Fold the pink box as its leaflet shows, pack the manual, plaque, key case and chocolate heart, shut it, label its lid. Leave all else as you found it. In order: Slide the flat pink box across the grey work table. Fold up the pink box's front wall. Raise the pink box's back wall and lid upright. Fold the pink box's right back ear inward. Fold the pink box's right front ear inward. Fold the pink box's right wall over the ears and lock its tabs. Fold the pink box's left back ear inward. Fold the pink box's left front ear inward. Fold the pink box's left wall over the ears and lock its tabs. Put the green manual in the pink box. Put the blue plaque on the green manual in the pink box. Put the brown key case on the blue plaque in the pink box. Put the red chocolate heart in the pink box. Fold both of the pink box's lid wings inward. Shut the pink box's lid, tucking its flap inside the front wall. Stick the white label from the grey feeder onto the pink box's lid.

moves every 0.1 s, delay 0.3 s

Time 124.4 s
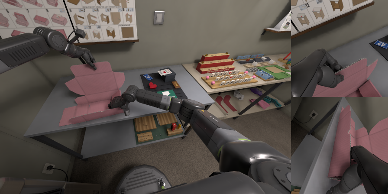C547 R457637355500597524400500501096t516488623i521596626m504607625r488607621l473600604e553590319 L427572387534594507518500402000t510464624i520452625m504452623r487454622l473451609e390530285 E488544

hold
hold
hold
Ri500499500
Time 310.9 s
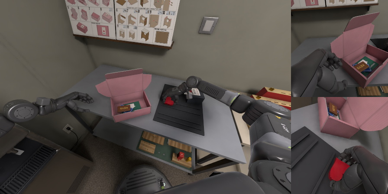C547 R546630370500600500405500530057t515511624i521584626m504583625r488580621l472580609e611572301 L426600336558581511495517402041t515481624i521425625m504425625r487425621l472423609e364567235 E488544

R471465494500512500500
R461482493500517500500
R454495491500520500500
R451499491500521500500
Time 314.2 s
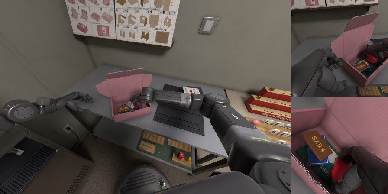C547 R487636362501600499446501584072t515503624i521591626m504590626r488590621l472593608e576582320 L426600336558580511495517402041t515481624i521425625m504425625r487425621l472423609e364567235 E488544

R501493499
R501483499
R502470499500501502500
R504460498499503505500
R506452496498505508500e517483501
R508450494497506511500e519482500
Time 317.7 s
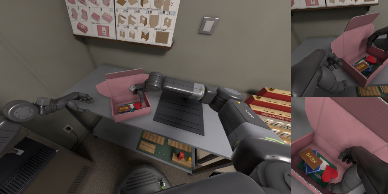C547 R490611361484599496454496589072t515504624i521590626m504590626r488591621l472592608e586573319 L426600336558580511495517402040t515481624i521426625m504426625r487425621l472423609e373589235 E488544

R534492508493506517500t500511500i500489500m500489500r500489500l500490500 L497495506500494496500t500493499i500504499m500503499
R533492508493506517500t500503500i500498500m500499500r500495500l500496500 L492492512499488492500t499504501i500498500m500500501
R533491510493506517500t501515498i499492499m500496499r500496500l500497500 L489490515498484489500
R532490514494506517500t500501500i500497500m500497500 L489489516498483488500
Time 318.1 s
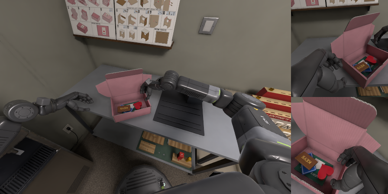C547 R502608364461592489462495593045t515517624i521578626m504577626r488577622l472578609e600574310 L425600337559580513498517402032t516476623i521429625m504428625r487427621l472425609e372590236 E488544

R530485523494506517500t500505499i500494499m500496499 L489489516499483488500i500499501
R529481532493506517500t501515496i500489498m500493499 L490490516499484489500
R526477539494505516500t499497501i500501500m500499500 L490490516499484489500
R523476542494505515500i500503501m500501501 L489490517499483489500
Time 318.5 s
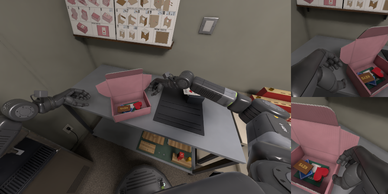C547 R514604369440579486471496596034t516524624i521572625m504573625r488573622l472575609e610574302 L421595344567570525522513403035t515478624i521428625m504428626r487427621l472425609e373592237 E488544

R520476542494505514500t499489502m500503501 L490490517498483488500
R517477543495505513500 L491490519498484489500
R503483543496504510500e473501523 L495491530499488491500
R489489541498502506500e466499527 L498494540500492495500
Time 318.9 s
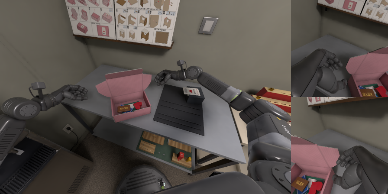C547 R523594385424563484479499598034t515523625i521572626m504572625r488573622l472575609e608575304 L417592351570560539545506411036t515478624i521428626m504428626r487427621l472425609e376595239 E488544

R486495527 L501497531500496497500
R492498512 L500499514
R499498500500501500500
L501497496
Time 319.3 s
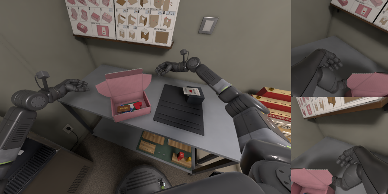C547 R521589400418555484481500598036t515522624i521572626m504572625r488573622l472575609e596575312 L416589364570554547555500417036t515478624i521428626m504428626r487427621l472425609e382598251 E488544

hold
R494502496500501500500t500505500i500494500m500495500r500495500l500495500 L507502500500498501500t500496501i500506500m500506500r500505500l500506500
R484507489501503500500 L519507503500496501500
R475510483501504500500i500494500m500495500r500495500l500495500 L529510504500496501500t500495500i500506499m500506499r500505500l500506500
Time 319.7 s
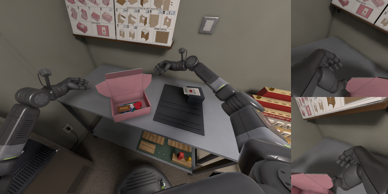C547 R521589401418555485482500598036t515522624i521572626m504572625r488573622l472575609e596575313 L416589364570554547556500417036t515478624i521428626m504428626r487427621l472425609e382598251 E488544

R472511481t500503501i500494500m500494500r500495500l500495500 L533511506t500494500i500506500m500506500r500505500l500505500
R478508486t500503501i500494500m500495500r500495500l500495500 L525509506500499500500t500494500i500505500m500506500r500505500l500505500
R487505493t500504500i500493500m500494500r500495500l500495500 L513505504t500495500i500504500m500505500r500505500l500505500
R496501498t500506500i500493500m500494500r500495500l501495500 Lt500494500i500506500m500506500r500505500l501505500
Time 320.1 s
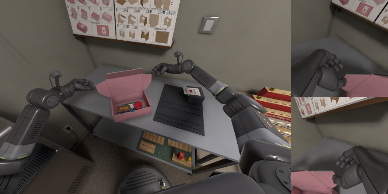C547 R513592396417555489486500599024t515526624i521565626m504566626r488567622l472570609e598576311 L425592366567555550559500420024t515473625i521435625m504435625r487433621l472432609e387603254 E488544

Rt500506500i500493500m500494500r500495500l501495500 L500499499t500494500i500505500m500506500r500505500l501505500
Rt500505500i500493500m500494500r500495500l500495500 Lt500494500i500505500m500505500r500505500l500505500
Rt500506499i500494499m500494499r500495500l500495500 Lt500494500i500506500m500506500r500505500l500505500
Rt500506499m500494499r500495500l500495500 Lt500494500i500506500m500506500r500505500l500505500
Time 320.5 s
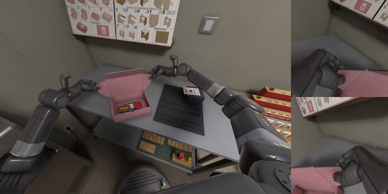C547 R510594394417555489486500599011t515532625i521557626m504559626r488561622l473563609e597577311 L429594367567555550560500420010t515466625i521441626m504442626r487439622l473438609e389604256 E488544

Rt500505500m500495500r500495500l500495500 Lt500499499i500506499m500501499r500505500l500505500
R501499496500504500500t500505498i500497499m500499499r500492500l500492500 L502499495500497500500t501489496i499504498m500504498r500507500l500507500
R503499490499511500500t502515494i499491497m500497498r500498499l500492500 L506500490500492500500t502478491i499508496m500506496l500505500
R504500484500516500500t503525488i499487494m500494495r500496498 L509499485500487500500t504470486i499511494m500509495r501504498
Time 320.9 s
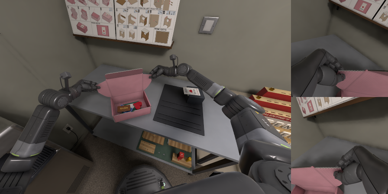C547 R510594394417555489486500599002t515536625i521551625m504554626r488556622l472558609e597577311 L429594367567555550560500420002t515463626i521447626m504445627r487444622l472443609e389604256 E488544

R503500481500518500500t503528487i498486493m500493496r501495498 L512499483500486500500t503472487i499512494r501505498
R501500480500518500500m501492496r501496498 L514500484500485499500t503472487i499513494m501509495r502506498l500501500
R499499481499518501500t503525489i496485494e507510490 L515500486500485499500r501505498
R496499480500518501500m501493497r501496498e501516491 L518500488500485499500
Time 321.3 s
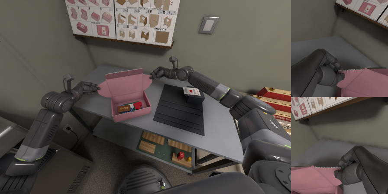C547 R511594390417555504504499600000t515539623i523550625m503553625r487554622l472549609e604574307 L431594363559555559571501429000t515460624i521448625m503445626r487446622l472449609e394609254 E488544

R493499478500518501500i494485493r500498499e496520494 L520500490501485499500t503474488r501505498
R489499476500518501500e489523497 L521501492501486499500
R486500476500518501500t501526488i493484492e483524502 L521501493500486499500i499515493r501502499
R483500478500518500500e476523506 L521501495500486499500
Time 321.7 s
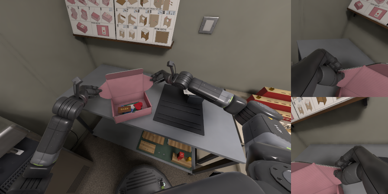C547 R512594385420555522526500597000t517538624i527550625m504552624r488552621l472549609e606578304 L435594359547556569582501443000t515459624i521447625m504446625r487448621l472450609e400614255 E488544

R480501480500518500500e469523510 L521501498500485499500
R478501482499518500500m500496498 L521501500500486500500t500474488m500505498
R476502485499518500500 L521501502500486500500i498515494
R474502488499517500500 L521502503500486500500
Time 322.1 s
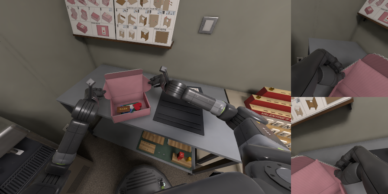C547 R507594377429554544552499585000t516539624i522552626m504551624r488551620l472549609e598588304 L442594356531554578593501463000t517460624i521446625m504448624r488451620l472450609e415619260 E488544

R473502491499517500500 L521502506499486500500e532498520
R477502493499513500500m500499499 L518502506499490500500e524496517
R483502495499506500500 L512502505499496499500
R489502497499500499500t500525489m501497499 Lt498475488i502518492m502508497
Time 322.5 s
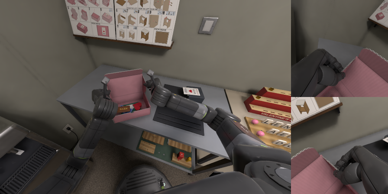C547 R501594374442554561572500569000t517538624i522554626m504551624r488551620l472549609e581596310 L448594357513554583599501484000t517459624i518444626m503447625r488451620l472450609e428620267 E488544

L505503502
Rt498524489
Lt494475488i498519493m500508497
hold
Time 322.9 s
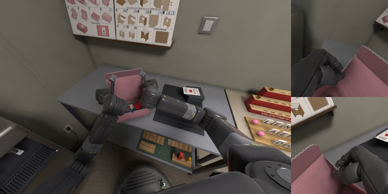C547 R499594373448553566578499562000t519539624i522556627m504552624r488551620l472549609e575597311 L449594358507555583600501491000t519459624i522442626m504446625r488451620l472450609e431619270 E488544

R494502499498495500500t498518492i498483493m500497498 L506500501500505499500t496482492i497514495m500506497
R502502501498488500500t499506498i499494498m500499500 L497500499500512499500t498494498i499505498m501502499
R511502503499481500500t500499500i500501500m500501500r500501500 L488501496500519500500t500501500i500500499m501499500l500499500e460501481
R518502504499477500500t500499500m500502500r500502500l500502500 L480501494500523500500t500501500i501499500m501499500r500498500l500498500e447499475
R521502504498477500500t500499500i500502500m500503500r500503500l500503500 L477500492500523500500t500502500i501497500m500497500r500497500l500497500e446496472
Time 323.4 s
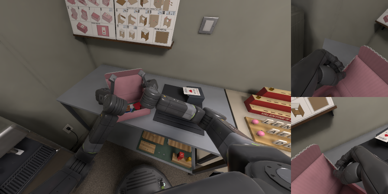C547 R499594373447554565577499563000t518539624i521556627m504552624r488551620l472549609e578597311 L449594358508555583599500490000t520459624i523442626m504446626r488451620l472450609e430619269 E488544

R525500505498478499500t500498500i500502500m500503500r500503500l500504500 L474498490499523500500t500502500i501497501m500497500r500496500l500497500
R528497504499479498500t499494500i500508500m500506500r500507500l499507500e550468481 L473496488499522501500t499506500i500494500m500493500r500492501l500495500
R529496504499479497500t498489500i500513499m500511500r500512501l499517500 L472495487498521501500t497511500i499491500m500489500r500491501l500484500
R527495505499479498500t497484500i500516499m500514500r500517501l500521500 L474495489498521501500t496516500i498487499m499487499r500486501l500483501
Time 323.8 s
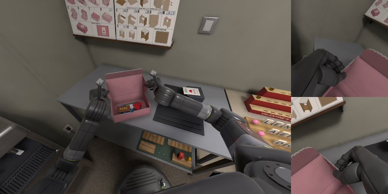C547 R504595374433554550559500580004t519537624i522558627m504554624r488553620l472550609e593592306 L443595356528555578594500466003t520461624i523441626m505445626r488449620l472448609e415619262 E488544

R519496509499479499500t498482500i499514498m500518501r500519501l501520500 L478496496499521501500t496518500i498484499m499486499r500484501l500480500
R512497514499480499500t498487500i499510499m500514501r500515501l501514500 L482498503499521500500t497514500i498489500m499487500r500487501l500487500
R508498516500480500500t499493500i500505499l501509500 L484499508499520499500r499488501l501489499
R508499517500480500500l500505500 L484499509500520499500r499492500
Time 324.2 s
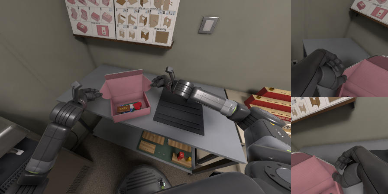C547 R514594375423557528534500594025t517527624i522570626m504564625r488564621l471566609e610580299 L434594351549557566580501440023t518471625i523432626m505434626r488439621l472435610e396613250 E488544

R509498517500480500500 L485498509500520500500
R507497516501481500500e490499511 L486498509500520500500l500499500
R499496513503481501500 L492498511502519501500
R492497511506481501500 L498498514505519502500
